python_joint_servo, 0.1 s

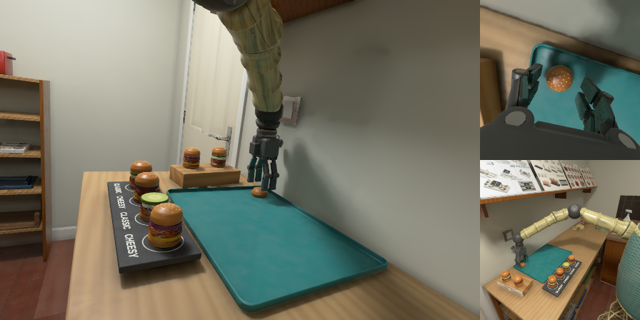R joints 109 0 45 60 -50 -63 47, 930 92 53, 6 0 -100, -6 -100 0, 71. Torso joints 672. Base. Camera 415 -539 285, 54 81 -21, 84 -53 14
arm.servo_j([1.900, -0.009, 0.785, 1.048, -0.874, -1.092, 0.824])
arm.gripper.move(0.071)
torso.move(0.672)
base.move(0.000, 0.000, 0.000)

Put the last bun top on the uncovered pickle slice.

arm.servo_j([1.879, -0.014, 0.777, 1.044, -0.882, -1.072, 0.827])
